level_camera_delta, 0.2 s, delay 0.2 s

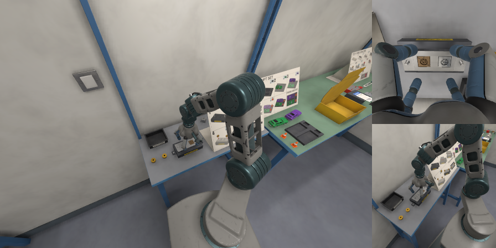R 12 683 486, -1 100 5, -94 -3 33, 91, tips 0 -56 157, 54 0 158, 0 54 158, -55 0 158. Base. Camera 760, 0 74 67, 100 0 0

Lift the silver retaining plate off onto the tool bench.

R500524501494500499502t500499500i502500500m500502500r498500500 B500500500
